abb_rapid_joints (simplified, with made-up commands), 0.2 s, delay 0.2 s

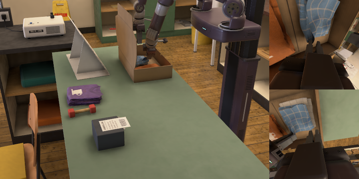R joints 11 42 18 101 -2 18 -11, 436 -264 116, 0 -1 -100, 3 -100 1, 9. L joints -31 57 29 76 85 31 -56, 403 -150 56, -6 -56 -83, -11 -82 56, 14. Torso joints 817. Base. Camera 926 1670 815, -20 -86 -47, -97 23 -1
T_ROB_R: MoveAbsJ [11.0,42.3,18.0,101.2,-1.5,18.4,-11.0], v10, fine, tool0;
T_ROB_R: g_MoveTo 9.5;
T_ROB_L: MoveAbsJ [-30.9,56.7,28.6,75.8,84.9,31.1,-56.1], v10, fine, tool0;
T_ROB_L: g_MoveTo 14.5;
Set_torso [816.8];
Set_base [0.0,0.0,0.0];

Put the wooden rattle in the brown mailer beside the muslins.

T_ROB_R: g_MoveTo 9.7;
T_ROB_L: MoveAbsJ [-30.4,56.3,28.6,76.2,84.4,31.3,-56.1], v30, fine, tool0;
Set_base [0.0,-0.2,0.0];
